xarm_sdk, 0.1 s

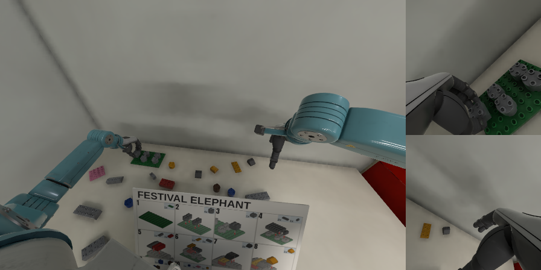R 514 -57 259, 0 0 -100, 100 0 0, 96, tips 15 -12 123, 21 106 124, 4 106 125. L 457 562 39, 0 0 -100, -97 -24 0, 25, tips 15 -27 124, 24 -67 125, 6 -67 125. Base. Camera 148 34 586, 70 30 -65, 40 -92 0
right.set_servo_cartesian([514.3, -57.4, 259.1, -180.0, 0.0, 90.0])
right.set_gripper_position(850)
right.move_thumb(15.0, -12.0, 123.1)
right.move_index(21.2, 105.6, 124.2)
right.move_middle(4.0, 106.3, 125.3)
left.set_servo_cartesian([456.6, 561.9, 38.6, 179.8, 0.1, -76.2])
left.set_gripper_position(224)
left.move_thumb(15.1, -27.2, 123.9)
left.move_index(23.9, -67.5, 125.3)
left.move_middle(5.8, -67.5, 124.8)
base.move(0.0, 0.0, 0.0)

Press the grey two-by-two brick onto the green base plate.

right.set_servo_cartesian([514.4, -57.5, 259.0, -180.0, 0.0, 90.0])
left.set_servo_cartesian([457.1, 560.5, 37.6, 179.8, 0.0, -76.2])
left.set_gripper_position(96)
left.move_thumb(17.1, -57.2, 112.9)
left.move_index(21.8, -49.8, 119.9)
left.move_middle(5.8, -51.5, 118.8)
base.move(-0.2, 0.0, 0.0)
